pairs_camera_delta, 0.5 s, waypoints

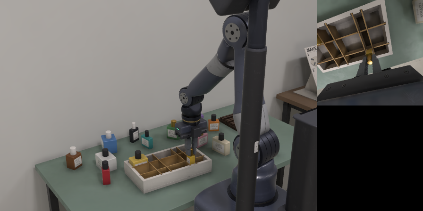R 120 169 1626, 2 92 40, 88 -21 43, 14. Base. Camera 899, -2 -92 -39

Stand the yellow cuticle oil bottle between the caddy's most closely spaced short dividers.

position x=+0 y=+12 z=+4 grip=-14 | base forward=+0 left=+0 turn_left=+0.0
